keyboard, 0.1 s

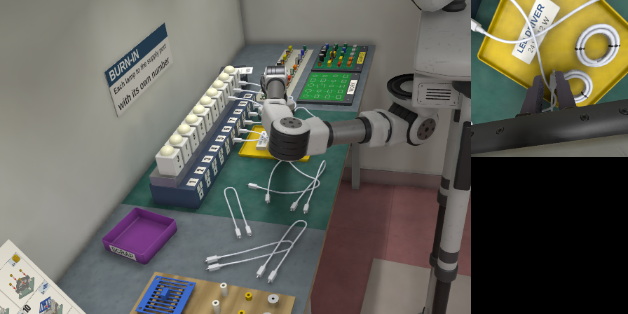R 25 862 1390, -7 99 12, 87 0 49, 20. Base. Camera 926, -7 56 83, 99 13 0

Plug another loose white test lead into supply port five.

> d2 f2 s3 e4
